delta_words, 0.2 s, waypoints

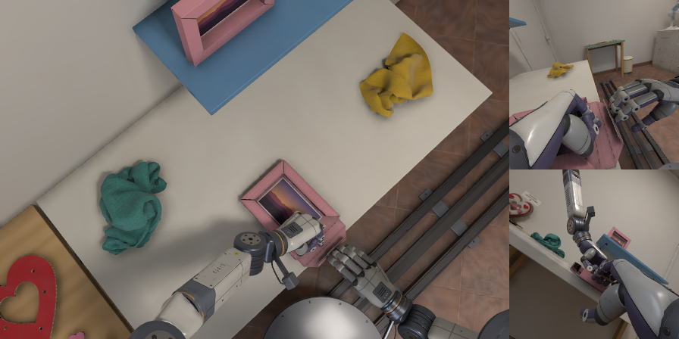R 203 1041 19, -61 58 55, -42 -82 39, 59, tips 15 9 125, 21 83 125, 4 83 125, -13 85 121, -28 87 109. L 159 1022 74, 50 85 -17, -64 22 -74, 0, tips 21 -44 80, 18 -44 123, 6 -44 74, -10 -40 66, -23 -39 60. Base. Camera 1816, 0 97 24, 100 0 0

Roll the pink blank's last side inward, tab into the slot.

R left 9 down 5 away 11 tipaway 0 open 2t500500500i500501500m500502501r500500500 L left 1 down 22 near 5 tipleft 1t500500500i498491503m500500500r500500500l500500501 B500500500
